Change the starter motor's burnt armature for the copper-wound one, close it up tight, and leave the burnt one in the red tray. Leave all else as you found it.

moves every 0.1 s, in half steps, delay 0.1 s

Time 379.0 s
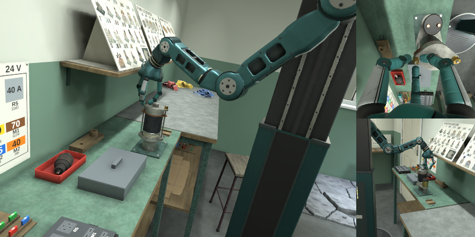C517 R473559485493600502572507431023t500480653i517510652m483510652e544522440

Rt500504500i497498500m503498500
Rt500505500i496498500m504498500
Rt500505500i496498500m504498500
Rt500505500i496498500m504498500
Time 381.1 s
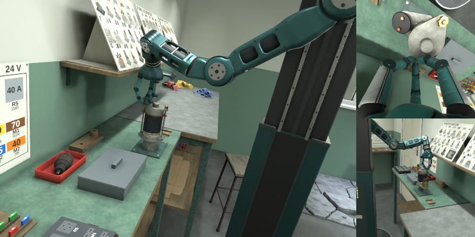C517 R473559486493600502478500402007t500489652i510506651m490506652e533512439

hold
Rt500516491i481488487m520489486
Rt500505498i494496497m506496497
Rt500499500i501500500m499500500
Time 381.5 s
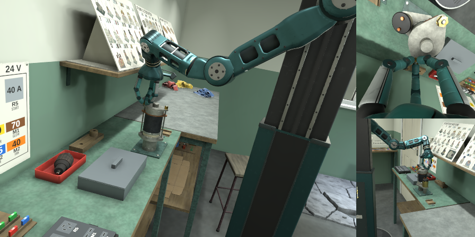C517 R473559485493600502478500403008t500488653i511506652m489506652e533512439

Rt500499500i501501500m499501500
Rt500498499i501501499m499501499
Rt500498499i502501499m499501499
Rt500494500i505503500m495503500
Rt500494500i505503501
R500500500t500496500
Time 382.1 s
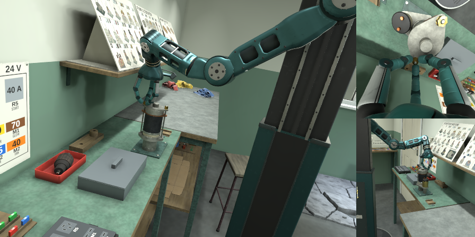C517 R473559485493600502478500403018t500482652i515508651m485508652e533512439

hold
R500500500500498500500
R500500500501492498500
R500500500501486498500
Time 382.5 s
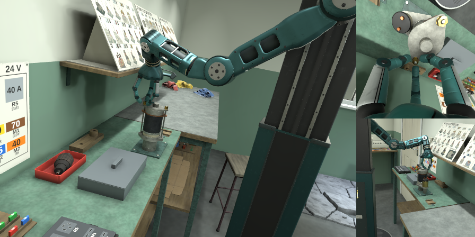C517 R473559485493600502480501402023t500480652i517510652m483510652e533512439

R500500500500490500500
hold
hold
Rt500503500i498499500m503498500
Rt500504500i496498500m504498500
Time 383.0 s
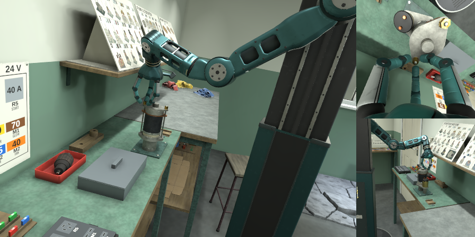C517 R473559485493600502484501401022t500480652i517510652m483510652e533513439

Rt500504500m504498500
Rt500504500i496498500m504497500
Rt500504500i496498500m504497500
Rt500504500i496498500m504497500
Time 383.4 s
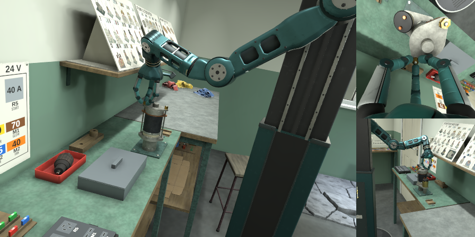C517 R473559485493600502484501401012t500485652i512507652m488507653e533513439

Rt500502500i496498500m505497500
Rt500505498i494496497m507496496
Rt500513493i483490489m518490488
Rt500521487i474485480m527485478
R500500500500506500500t500522486i473485479m528484478
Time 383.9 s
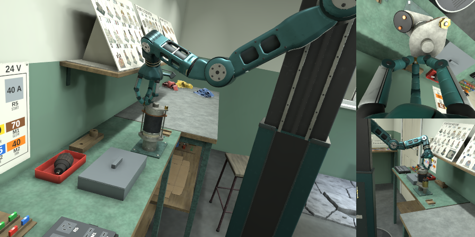C517 R473559485493600502484501401007t500487652i510506652m490506652e533513439

R501498498497526501500
R501498498497548501500
R500498500496566500500m527484479
R501498498496578500500
